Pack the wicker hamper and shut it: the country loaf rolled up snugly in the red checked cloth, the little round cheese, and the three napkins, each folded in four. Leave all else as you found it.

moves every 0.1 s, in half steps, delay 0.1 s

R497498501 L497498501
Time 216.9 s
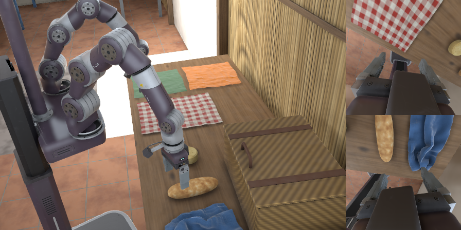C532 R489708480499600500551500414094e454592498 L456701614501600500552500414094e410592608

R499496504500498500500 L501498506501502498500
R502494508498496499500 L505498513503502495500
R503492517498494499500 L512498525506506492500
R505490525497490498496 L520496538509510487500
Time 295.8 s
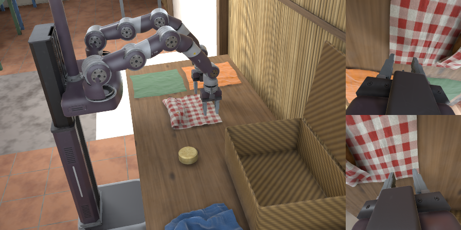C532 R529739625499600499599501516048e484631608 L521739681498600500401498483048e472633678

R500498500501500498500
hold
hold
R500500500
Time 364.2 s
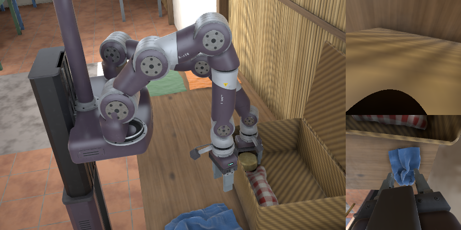C532 R526703467500600500539500408056e519576467 L559743536500600500599500511083e518631545

hold
L499500502
L499502502
hold
L497502501500500500511
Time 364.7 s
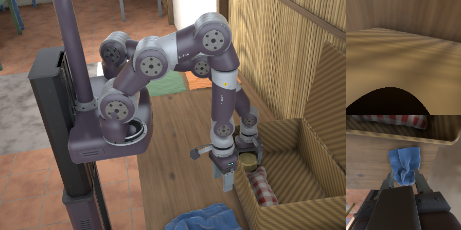C532 R526703467500600500539500408056e519576467 L559744536500600500599500511083e517631545

hold
hold
R499498502
hold
hold
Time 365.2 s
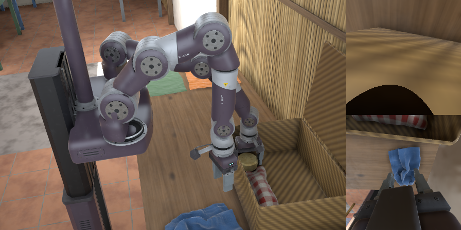C532 R526703467500600500539500408056e519576467 L559744536500600500599500511094e517632545

R497500501500498500500 L498488503
R498504503500496500500 L499478502
R497506505500494500500 L499464502
R497508505498490499500 L496452502
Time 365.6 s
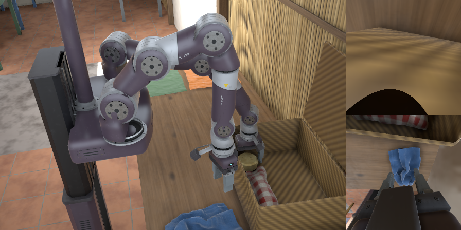C532 R526704467500600500541500409056e520577468 L559740536500600500599500511094e518627545

R495512507498486499500 L497436501
R497516508500484500500 L497428501
R497518508500482500500 L499422502
R496518509500482500500 L499420502
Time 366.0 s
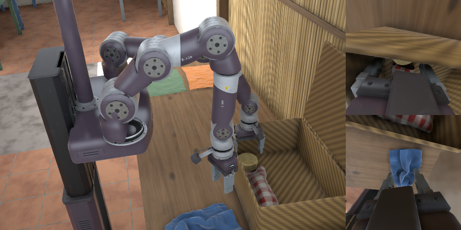C532 R526707469500600500550500413056e521579469 L559728536500600500599500511094e518616545

R498518510500480500500 L497420501
R498520510501478498500 L497422501
R496520509501480498500 L497430501
R496520509500480500500 L499438502
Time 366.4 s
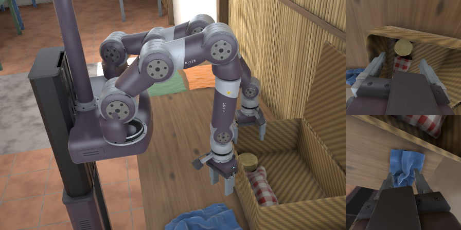C532 R526713471500600500564500423056e524585471 L559709536501600500599499511094e516598545

R496520509498480499500 L499450502
R496518509498482499500 L495462504
R496516509500482500500 L486472510500502500500
R497516508500482500500 L477476516500504500497
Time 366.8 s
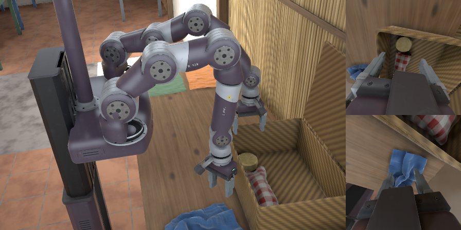C532 R525717473500600500575500433056e526590473 L558701537500600500599500510094e513591546

R495518507500480500500 L466478525500508500500
R496518509500480500500 L456480533500510500497
R496518509501480498500 L447480541499512502500
R493518510500480500500 L442482545499514502497
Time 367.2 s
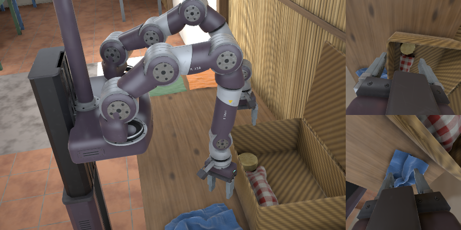C532 R525722474500600500584500445056e527594475 L550697543501600500600499503088e510582550

R496518509500478500500 L438484547502516501500
R496518509500478500500 L436486550502516501497
R495518507500480500500 L437488549499516502500
R497518508499482497500 L440492548499516502497
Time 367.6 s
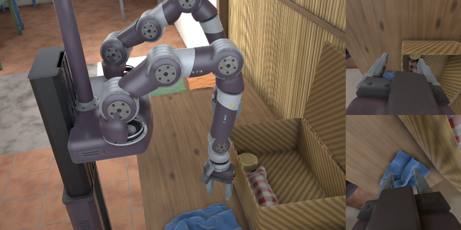C532 R524726476499600500591501459056e528598477 L536694553500600499600500491082e506574556

R497516508499482497500 L444496546502516501500
R495516507500482500500 L448498544502516501497
R495518507500482500500 L450500544500518500500
R497518508500482500500 L448504547500520500497
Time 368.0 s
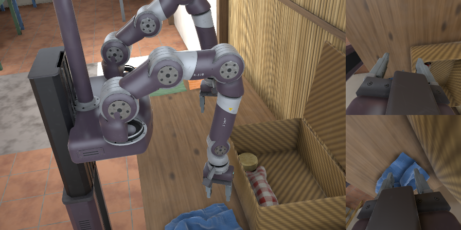C532 R524730477500600500596500472056e529603479 L525694563501600499598499479076e503570563

R495518507500482500500 L446506550500522500500
R495518507500482500500 L445506552502522501497
R495518507500482500500 L446508553502522501500
R495518507500482500500 L449508550500524500497
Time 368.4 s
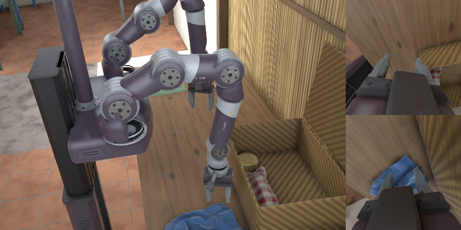C532 R523734479500600500599500484056e529606480 L515695573501600500594500465070e502569570

R498518506501484498500 L454508546499522502500
R497516505500486500500 L459506542499520502497
R498512503500488500500 L464506538500518500500
R498510503500488500500 L470504533501516498497
